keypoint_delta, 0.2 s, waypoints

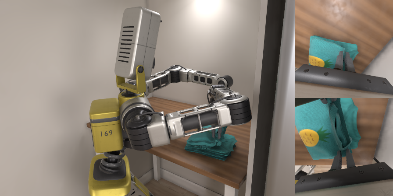R 286 519 980, 1 100 2, 87 0 -49, 14. L 350 511 1096, 0 100 0, 88 0 -48, 7. Base. Camera 1424, -2 31 95, 100 6 0

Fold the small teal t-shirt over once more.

R500500500506500497494500503 L500500500504500498496500502 B500500500
